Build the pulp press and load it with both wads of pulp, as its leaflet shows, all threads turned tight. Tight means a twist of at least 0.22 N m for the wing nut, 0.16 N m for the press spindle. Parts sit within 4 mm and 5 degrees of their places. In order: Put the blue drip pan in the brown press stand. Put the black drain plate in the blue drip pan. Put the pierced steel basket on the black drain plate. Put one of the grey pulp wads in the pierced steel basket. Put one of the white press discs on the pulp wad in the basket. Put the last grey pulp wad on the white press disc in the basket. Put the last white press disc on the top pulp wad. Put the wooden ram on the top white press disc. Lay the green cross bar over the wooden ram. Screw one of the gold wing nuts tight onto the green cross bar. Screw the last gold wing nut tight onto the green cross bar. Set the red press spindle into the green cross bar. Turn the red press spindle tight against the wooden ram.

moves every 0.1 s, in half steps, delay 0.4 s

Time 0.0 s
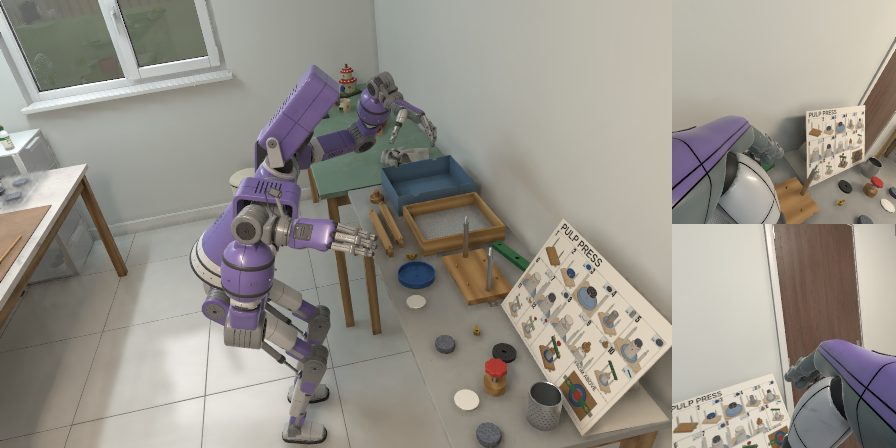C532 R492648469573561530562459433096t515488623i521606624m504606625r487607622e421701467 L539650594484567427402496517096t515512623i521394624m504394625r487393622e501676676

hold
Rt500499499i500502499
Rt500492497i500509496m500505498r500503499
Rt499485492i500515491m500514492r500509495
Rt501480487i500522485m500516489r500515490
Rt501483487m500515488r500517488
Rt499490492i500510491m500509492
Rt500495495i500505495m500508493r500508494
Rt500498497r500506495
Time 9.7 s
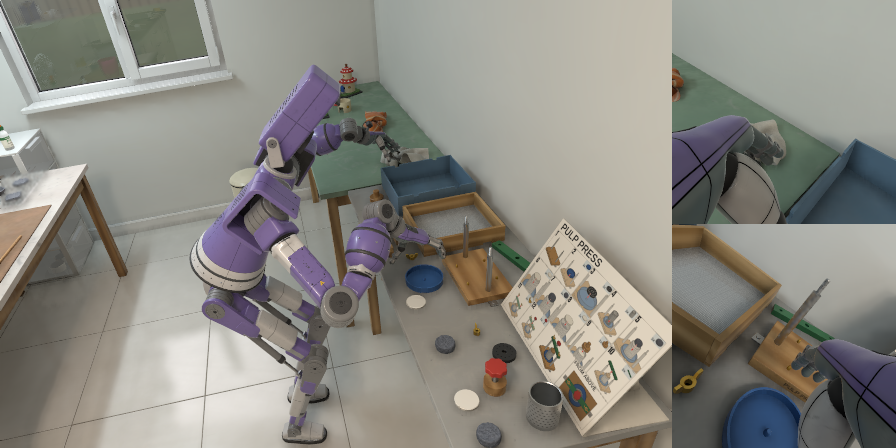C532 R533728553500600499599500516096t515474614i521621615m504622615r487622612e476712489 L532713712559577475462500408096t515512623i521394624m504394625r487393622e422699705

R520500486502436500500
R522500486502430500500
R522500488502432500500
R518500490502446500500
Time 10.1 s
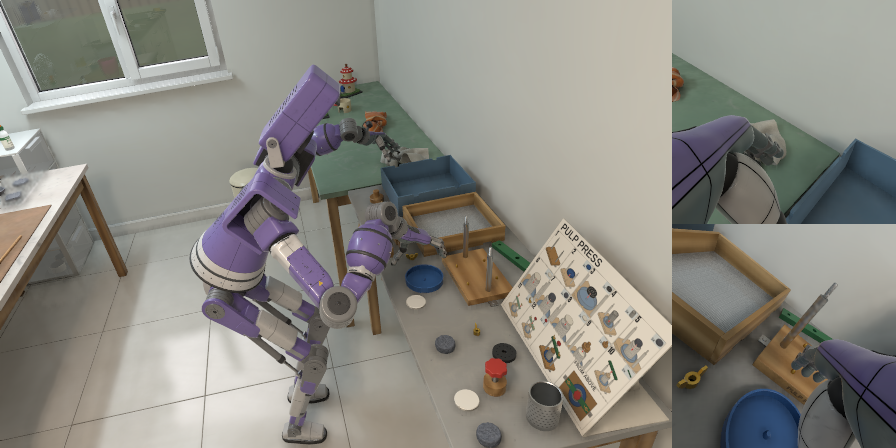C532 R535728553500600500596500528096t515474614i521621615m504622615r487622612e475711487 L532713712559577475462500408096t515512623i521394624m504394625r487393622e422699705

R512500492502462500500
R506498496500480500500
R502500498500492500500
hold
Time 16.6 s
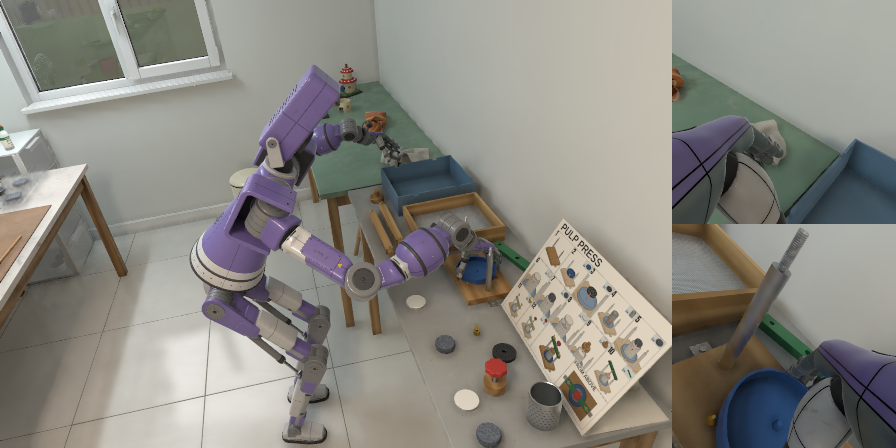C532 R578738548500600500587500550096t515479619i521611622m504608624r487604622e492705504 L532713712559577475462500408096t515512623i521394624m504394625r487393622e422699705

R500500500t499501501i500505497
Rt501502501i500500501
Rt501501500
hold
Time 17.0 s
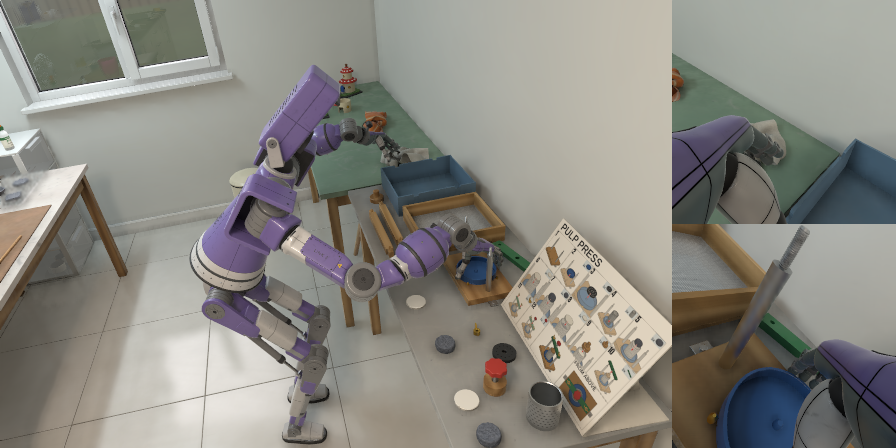C532 R578739548500600499587500550096t515475616i521615618m504617620r487615617e492706504 L532713712559577475462500408096t515512623i521394624m504394625r487393622e422699705

Ri500499501
hold
R500480500t500498499i500502499m500502498r500502498
R500444500e512472492
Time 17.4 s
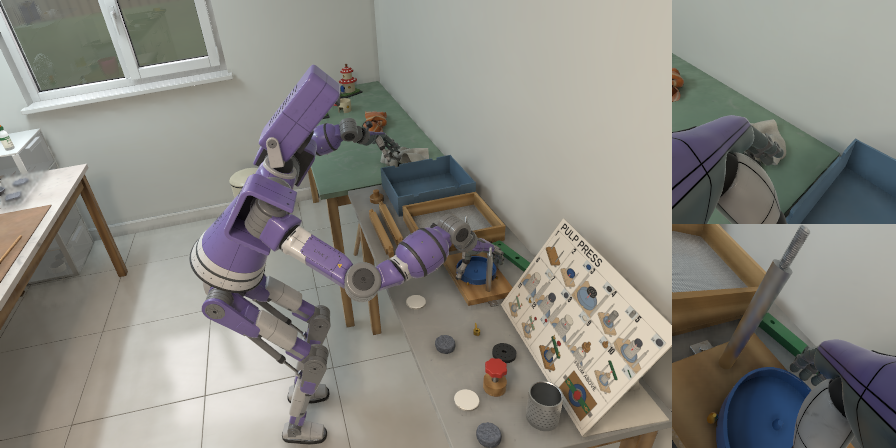C532 R578739548500600499587500550096t515477617i521618617m504618619r487618615e492706504 L532713712559577475462500408096t515512623i521394624m504394625r487393622e422699705

R500418500e516460490
R500418500
R500440500
hold
R500494500
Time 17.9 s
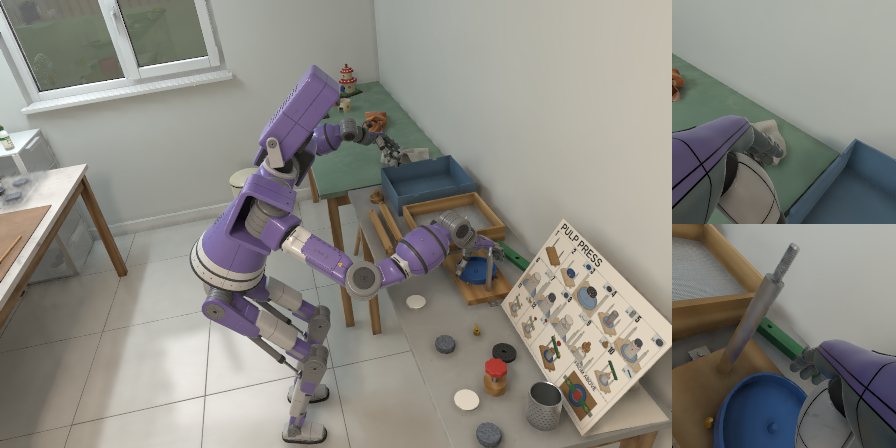C532 R578734548500600499587500550096t515475616i521619617m504619618r487619614e493703503 L532713712559577475462500408096t515512623i521394624m504394625r487393622e422699705

hold
hold
Ri500499500m500499500
Rt500502502i498496503m500483503r500491503
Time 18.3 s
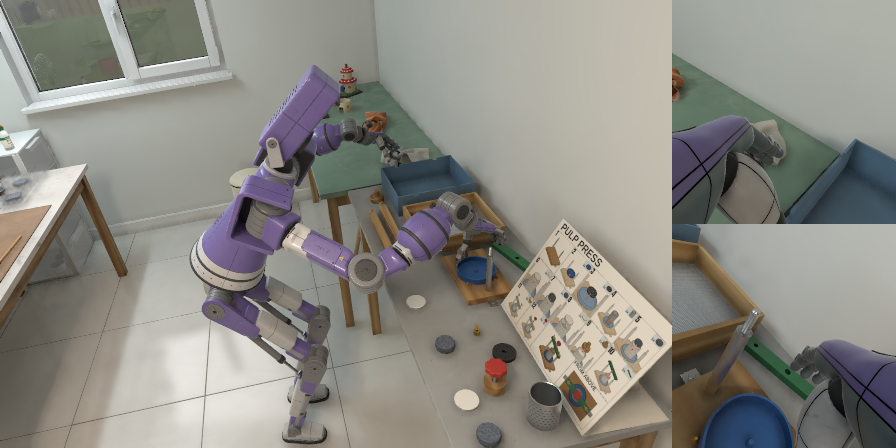C532 R578721548500600499587500550096t515475616i521619616m504620617r487620613e496697502 L532713712559577475462500408096t515512623i521394624m504394625r487393622e422699705

Rt501507505i496492506m500446493r500458503
Rt501511507i495489507m502432471r502427479
Rt503510505i496489505m503446457r503434454
Rt499507503m502476469r504464455
Rm501494486r502491475
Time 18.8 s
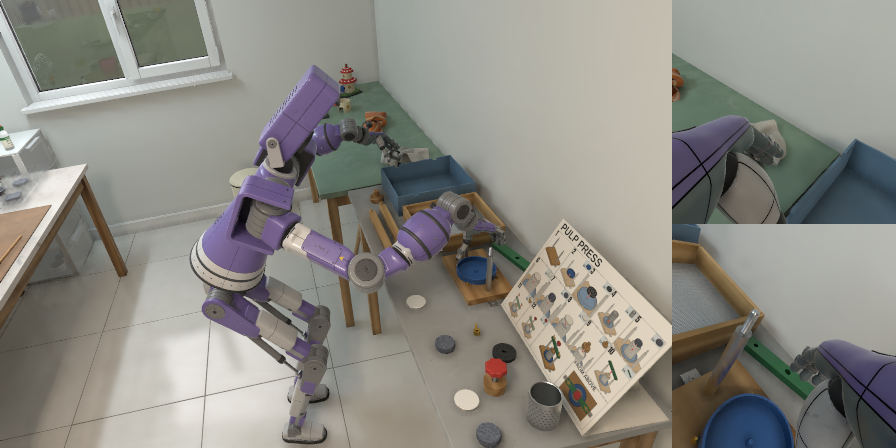C532 R578721548500600499587500550096t515476617i520617618m504609619r487614615e496697502 L532713712559577475462500408096t515512623i521394624m504394625r487393622e422699705

Rm500498493
Rr500500495
R484498500504510498500t500506502i500495501
R452492500508526496500t500511502i500489501
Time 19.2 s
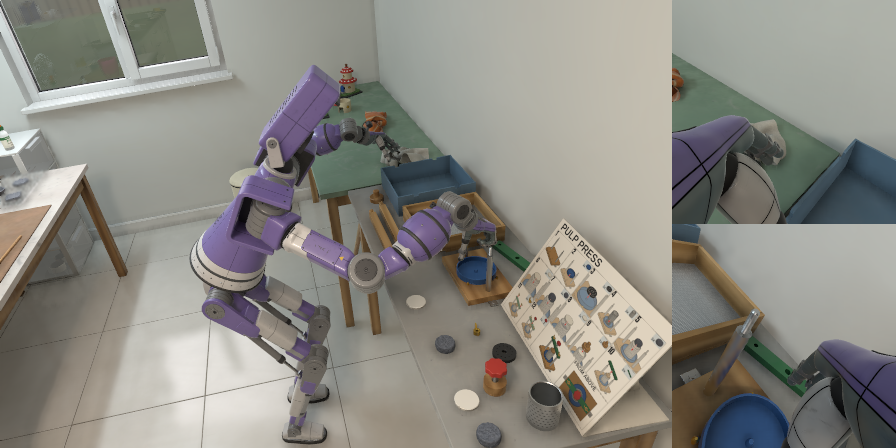C532 R578721548500600499587500550073t516487623i516603625m506545580r490540573e496697502 L532713712559577475462500408096t515512623i521394624m504394625r487393622e422699705

R422490496512544492500t500511501
R404486488518560488500t500506501i500499500
R406490474520570488500t500508501i500497501m500500499r500500498
R422496458522574488500t500500499i500500499m500500501r500500499
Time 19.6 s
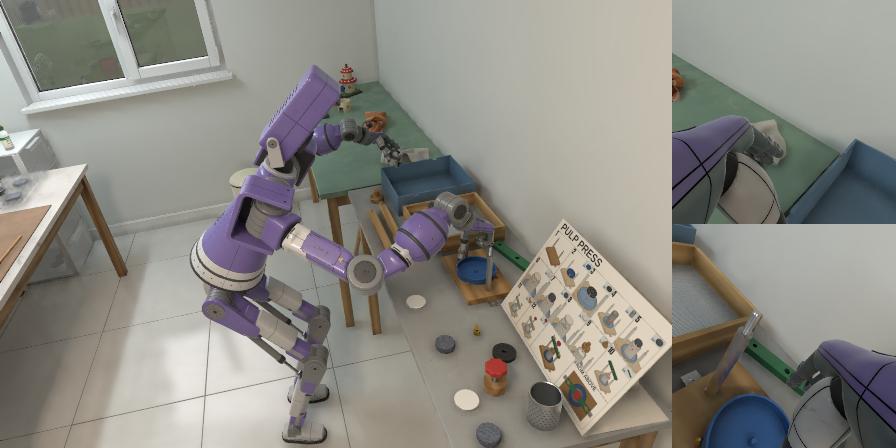C532 R576721548501600501589499545066t515490624i516598626m506543574r490540567e495698501 L532713712559577475462500408096t515512623i521394624m504394625r487393622e422699705

R452504438520572488500t500501499i500500499m500500501
R474510418520574488500t500500499i500502498m500500501r500500501
R496516398520574488500t500506500i500496500m500500499
R516522384520574488500t500518500i500482500m500500497r500501498e460514482
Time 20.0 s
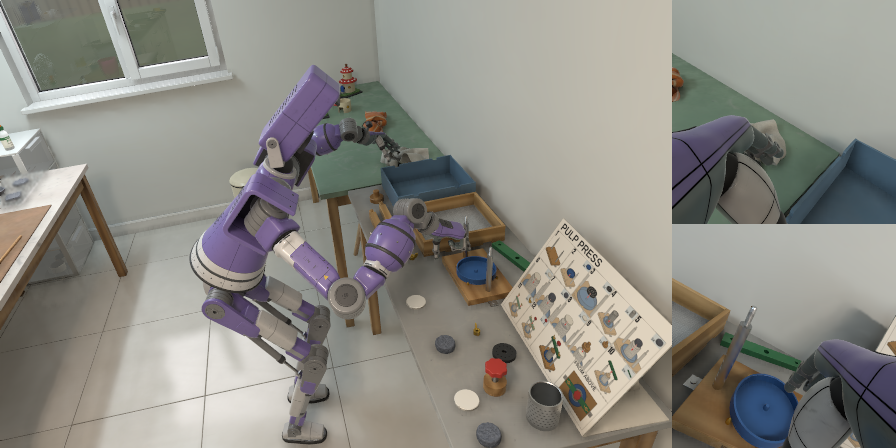C532 R558718544512599511599487503052t515501626i515592627m506543574r490540566e482707490 L532713712559576475462500408096t515512623i521394624m504394625r487393622e422699705

R528526376520574488500t500499500i499500500m500500499r499500500e470512488
R532528374520574488500t500495500m500500501r500500501e482514500
R532528376520574488500e492516508
R532528374520574486500e504514516
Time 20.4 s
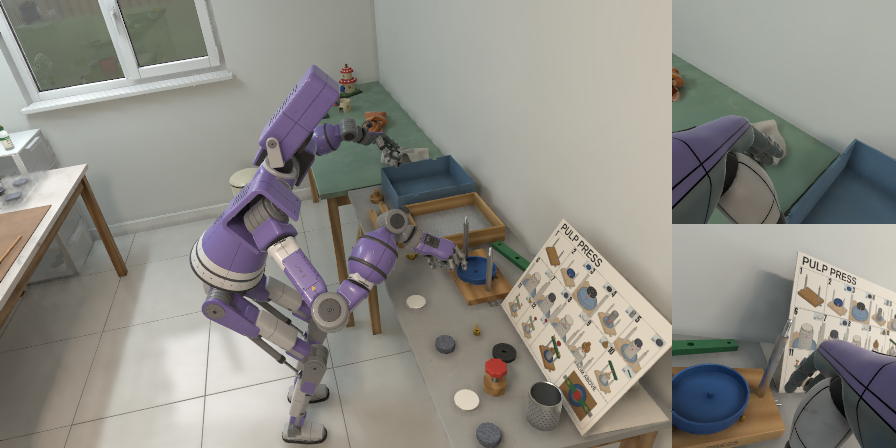C532 R554720527529595515585482451048t515504625i516590626m506543574r490540566e471712485 L532713712559577475462500408096t515512623i521394624m504394625r487393622e422699705

R532528374518574486500e516512522
R532526380518572488500e528508526
R528522396516564490500e534500526
R522518420512548492500
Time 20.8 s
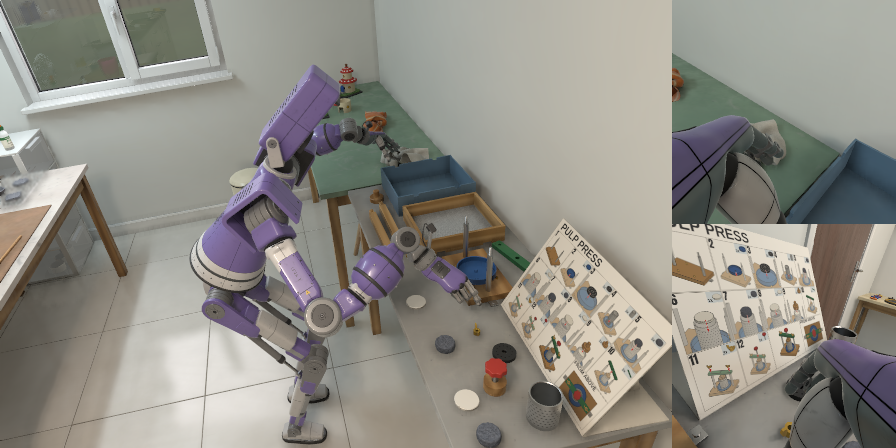C532 R561726501544589510546487412050t515503625i515591625m506543574r490540566e466715484 L532713712559577475462500408096t515512623i521394624m504394625r487393622e422699705

R514512448508532494500
R506508476
hold
hold
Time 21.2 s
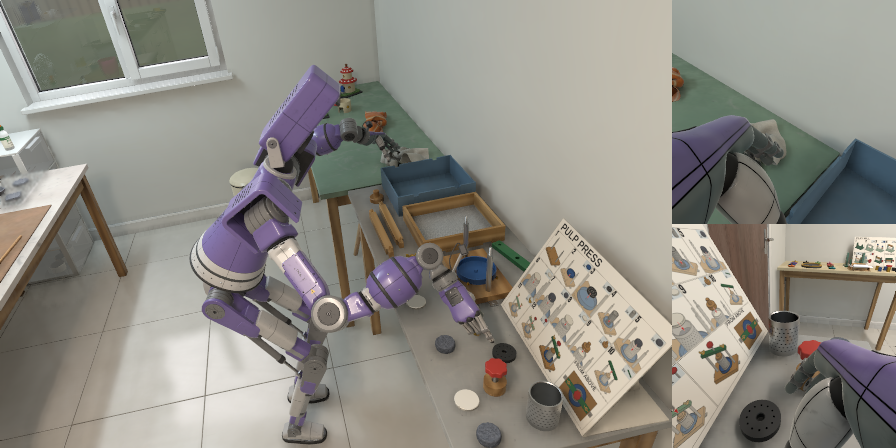C532 R567730477553585498500497400050t515502625i515591625m506543574r490540567e471716488 L532713712559577475462500408096t515512623i521394624m504394625r487393622e422699705

hold
R514520500500502500500
R526540498
R534554496
R532554496
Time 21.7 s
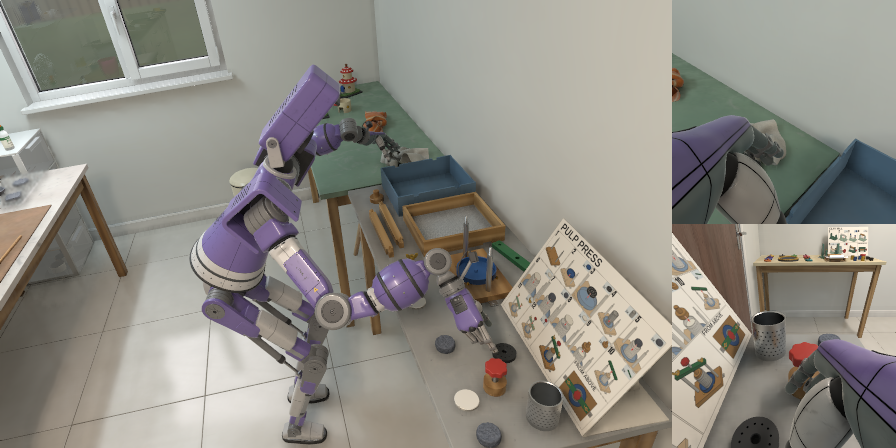C532 R568731472555584495491500400050t515502625i515591625m506543574r490540567e473716490 L532713712559577475462500408096t515512623i521394624m504394625r487393622e422699705

R524542498
R516528498
R508514500
hold
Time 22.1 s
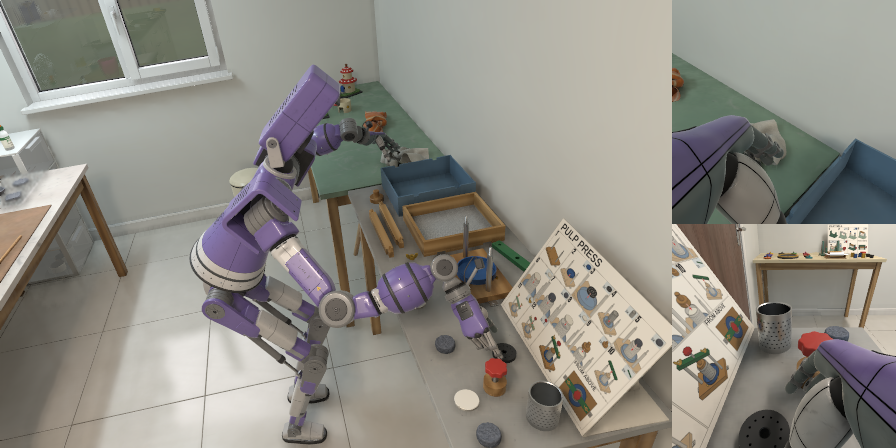C532 R573738472554584494490500401050t515502625i515591625m506543574r490540567e476717494 L532713712559577475462500408096t515512623i521394624m504394625r487393622e422699705

hold
hold
Rt499504500i500495500
hold
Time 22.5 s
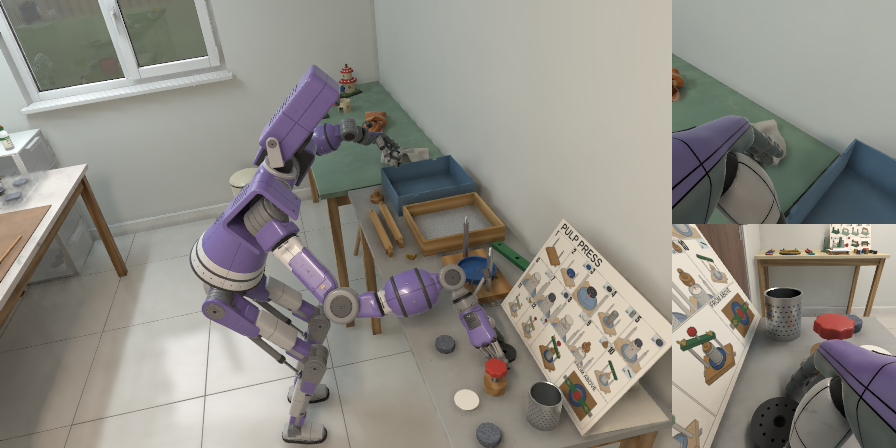C532 R577745471554584494490500401050t516502625i515592625m506543574r490540567e478717497 L532713712559577475462500408096t515512623i521394624m504394625r487393622e422699705

hold
Rt499504500i500495500
Ri500495500
Rt499504500i500495500
Ri500495500
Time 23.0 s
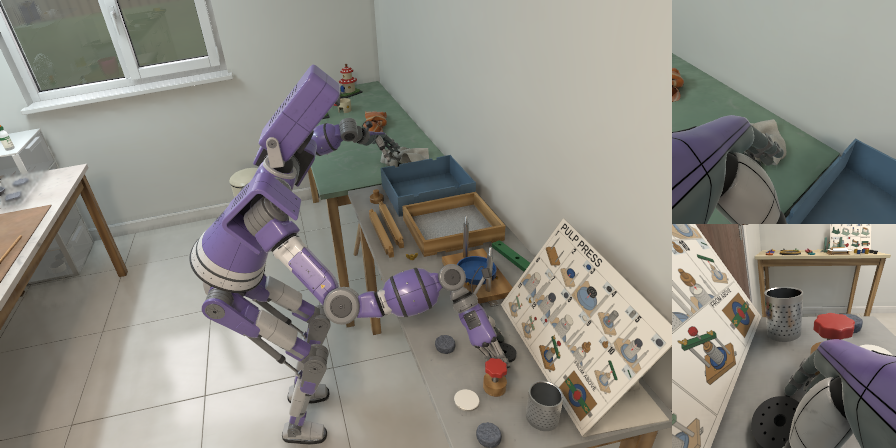C532 R577745471555584494490500401046t516505625i515588625m506543574r490540567e478717497 L532713712559577475462500408096t515512623i521394624m504394625r487393622e422699705

Rt499503500i500495500
Rt499504500i500495500
Ri500495500
Ri500495500
Rt499504500i500499500
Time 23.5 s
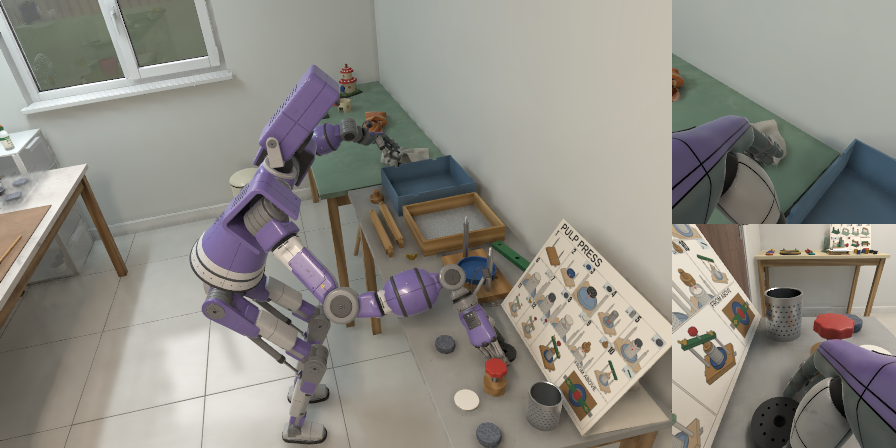C532 R577745471555584494490500401041t516507625i515582625m506543574r490540567e478717497 L532713712559577475462500408096t515512623i521394624m504394625r487393622e422699705

Rt499503500i500497500m500500499r500500499
Rt500508499i501492499m500500497r500500497
Rt500511499i501488498
Rm500500497r500500497
Rt500513499i501488498m500500497r500500497
Ri501488499m500500497r500500497
Rm500500497r500500497
hold
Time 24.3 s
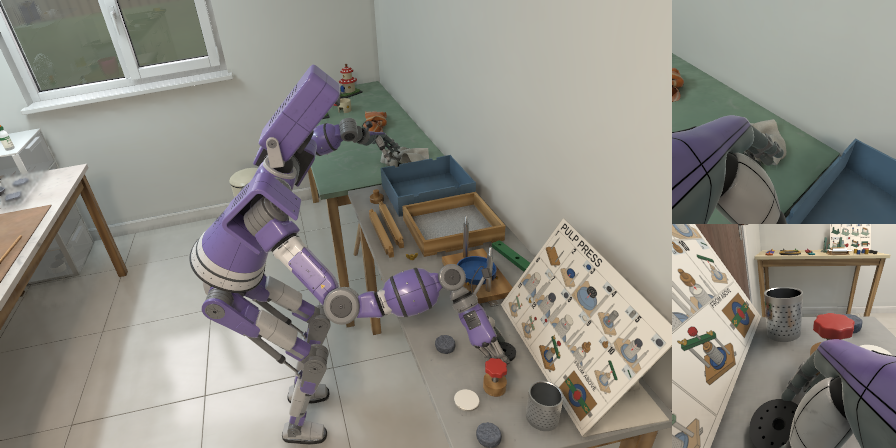C532 R577745471555584494490500401036t516510624i515578625m506544572r490540564e478717497 L532713712559577475462500408096t515512623i521394624m504394625r487393622e422699705

Rm500500497r500501497
R500486502
R498456508m500500497r500501497
R494440534500494500500e502490490
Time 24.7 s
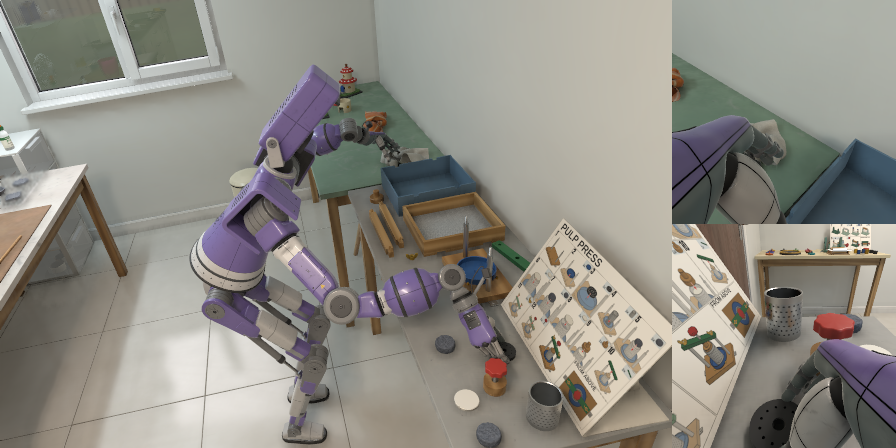C532 R576745471555584494490500401035t516510624i515577625m506544568r490540560e478717497 L532713712559577475462500408096t515512623i521394624m504394625r487393622e422699705

R484448574500488500500m500501498r500501498e496502496
R476464604500484500500e492514508
R474474614500482500500e496518518
R474478616500482502500e500518524
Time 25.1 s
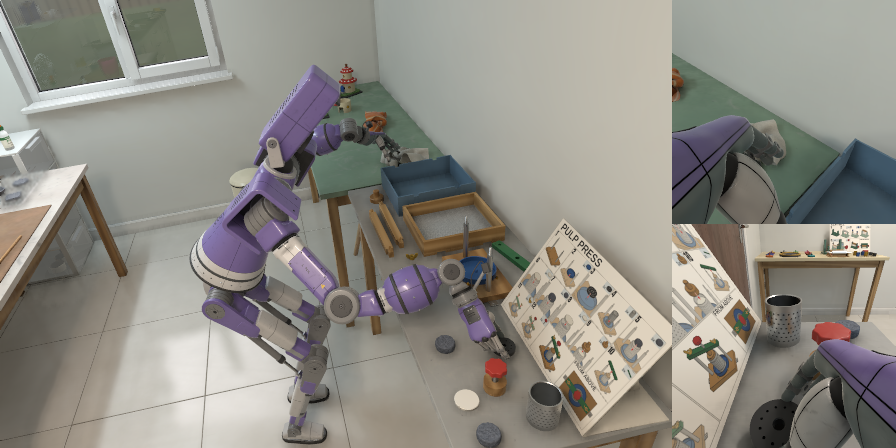C532 R576739473555584494490500401035t515510624i515577626m506544565r490542557e479717496 L532713712559577475462500408096t515512623i521394624m504394625r487393622e422699705

R474480618500482502500e506516528
R474478618500482500500e510514532
R474478620502482500500e514514538
R478480618502480500500e518510544
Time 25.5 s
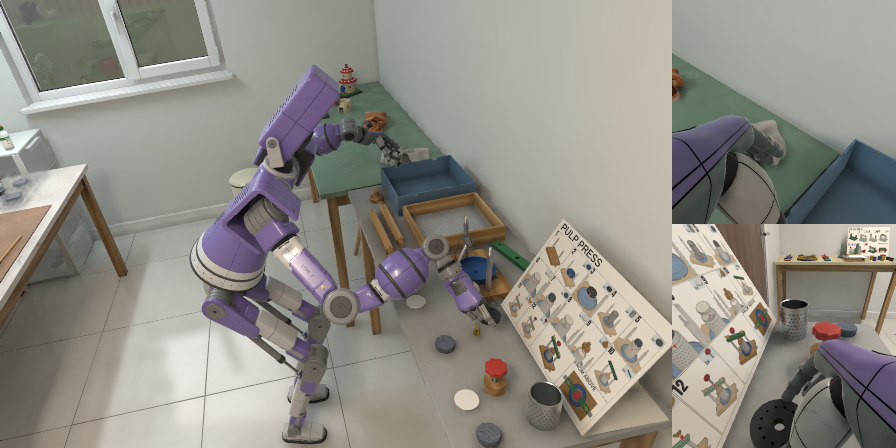C532 R571732494555584501502500400036t515510624i515577626m506545564r490542556e477718497 L532713712559577475462500408096t515512623i521394624m504394625r487393622e422699705

R486484620500480502500e524506548
R510498612500480502500
R542516596500480500500
R560526574500482500500
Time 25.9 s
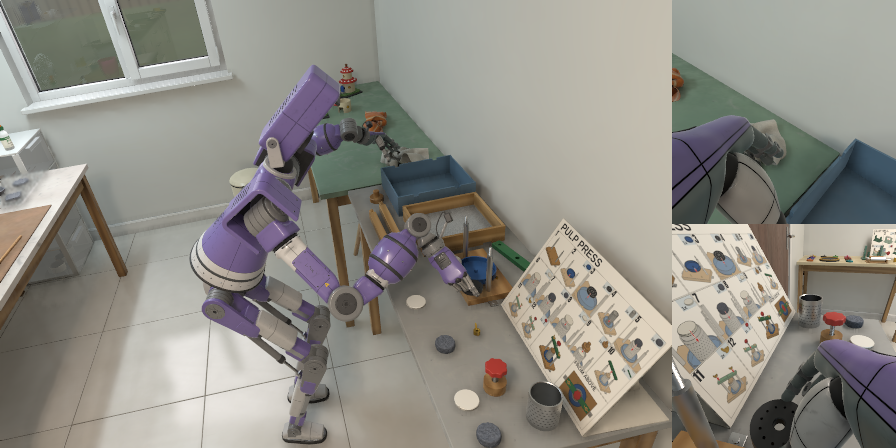C532 R566727519554584508514500401036t515510624i515577626m506545564r490542556e479722504 L532713712559577475462500407096t515512623i521394624m504394625r487393622e422699705

R558528552500486500500
R540520530502492500500
R518510512
R504502502
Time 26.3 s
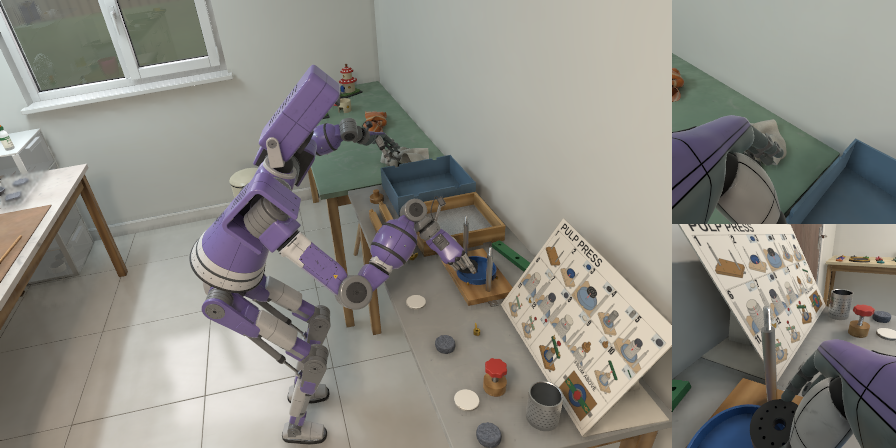C532 R570728541552584515528499404036t515510624i515577626m506545563r490542556e485722515 L532713712559577475462500407096t515512623i521394624m504394625r487393622e422699705

hold
R500502498500498498500t502512499m500501499r499501500
R500500498
R500500500500500500500
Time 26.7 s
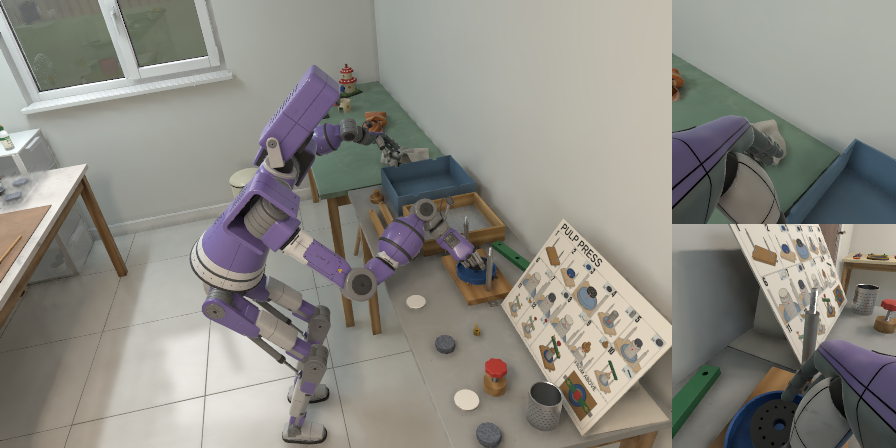C532 R577731547551584518533500406036t515510624i515577626m506545563r490542556e488721521 L532713712559577475462500408096t515512623i521394624m504394625r487393622e422699705

R500506500
R500522500
R500530498e492506494
R500528500
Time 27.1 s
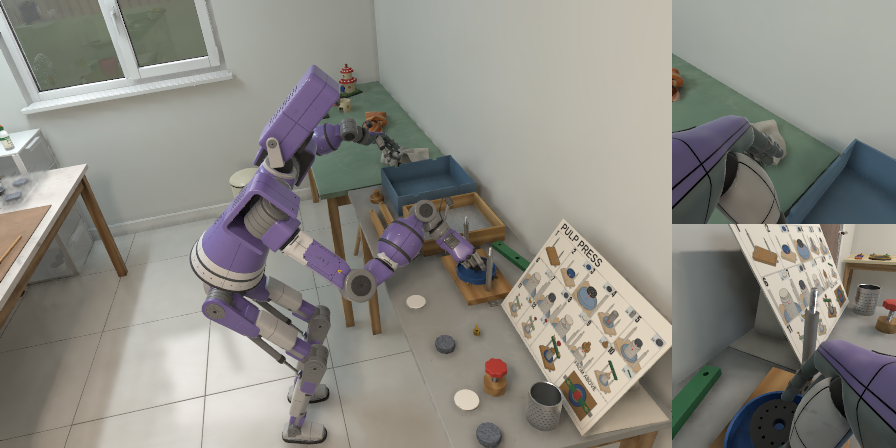C532 R577731546552584518534500406036t516510624i515577626m506545563r489543556e488721520 L532713712559577475462500408096t515512623i521394624m504394625r487393622e422699705

R500520500
hold
hold
hold
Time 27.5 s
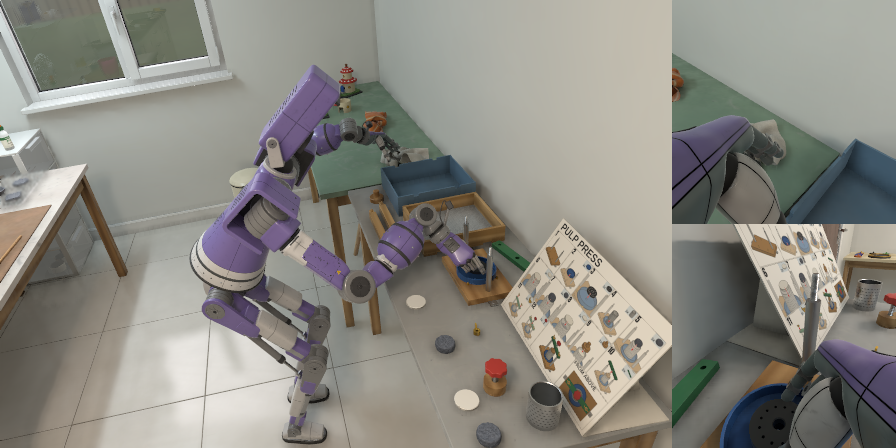C532 R577736546551584518533500406036t516510624i515577626m506546563r489543556e487722520 L532713712559577475462500408096t515512623i521394624m504394625r487393622e422699705

Rt500506500i500494499
Rt499500500i500499500
Rt500499500i500501500
Rt500499500i500502500
Rt500498500i500502500
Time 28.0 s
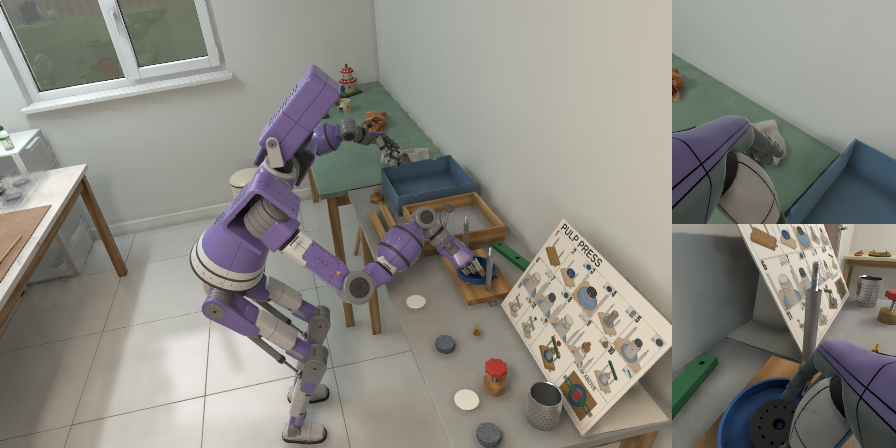C532 R577738547551584518533500406036t516510624i515577626m506546563r489543556e486723520 L532713712559577475462500408096t515512623i521394624m504394625r487393622e422699705

Rt500497500i500503500
Rt500492500i500510500m500499504r500498504
Rt499495500m500499506r501497506
Rt499498500r501497507
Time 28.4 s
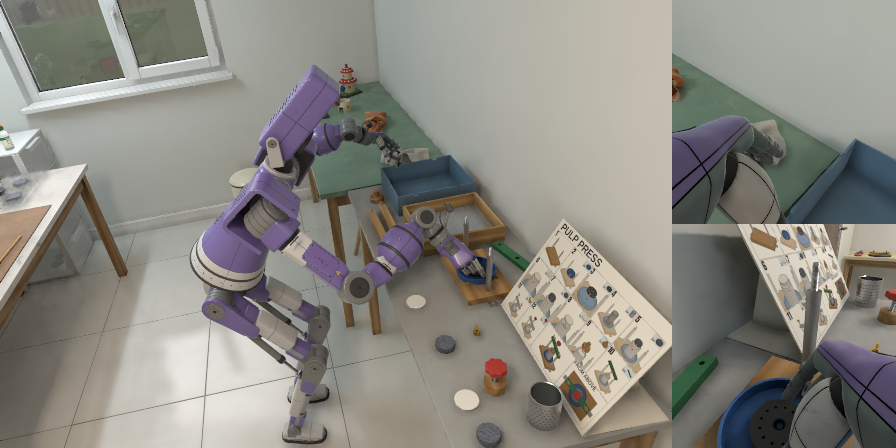C532 R577738547551584518533500406039t516508624i515580626m506546563r489543556e486723520 L532713712559577475462500408096t515512623i521394624m504394625r487393622e422699705

Rt499501500m500500506r500499506
Rm500500505r500500504
Rt500501500m500499505r500500503
hold
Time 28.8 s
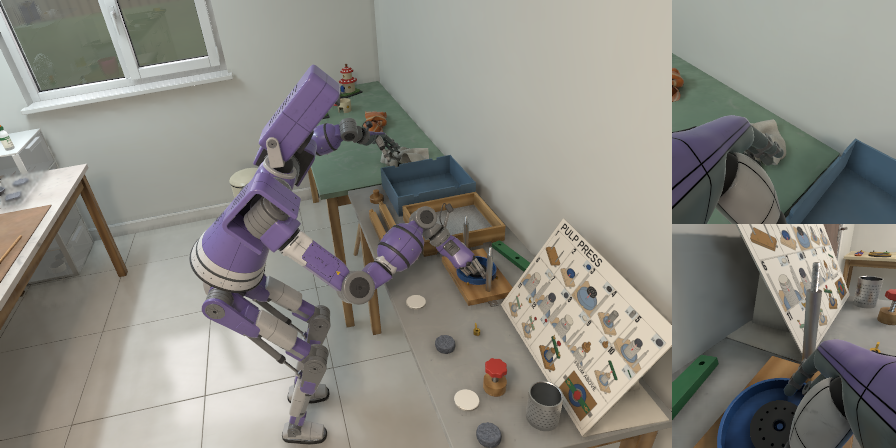C532 R577738547551584518533500406049t516502624i515589626m506544567r490541560e486723520 L532713712559577475462500408096t515512623i521394624m504394625r487393622e422699705

hold
R494470498t500494500i500506500
R486440490t500492500i500508500
R466426468500504498500
